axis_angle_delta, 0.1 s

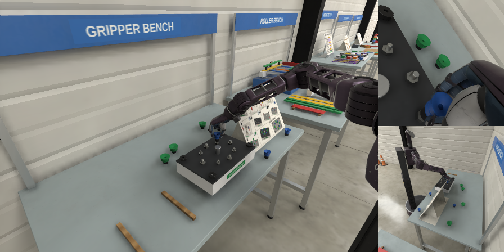R 383 -519 148, 0 0 -100, 92 -38 0, 18, tips 12 23 104, 20 53 105, 4 54 105, -9 36 47, -18 35 42. Base. Camera 556 276 635, -5 -88 -47, -100 7 -3

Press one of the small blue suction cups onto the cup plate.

position: 0.0 0.1 -0.5; rotation: -0.88 0.47 0.03 0.1; gripper: 0.4; thumb: 0.2 1.6 -0.5; index: -0.1 -0.9 -0.3; middle: 0.0 -0.6 -0.3; ring: 0.0 0.0 0.0; little: 0.0 0.0 0.0
base: 0.0 0.0 0.0
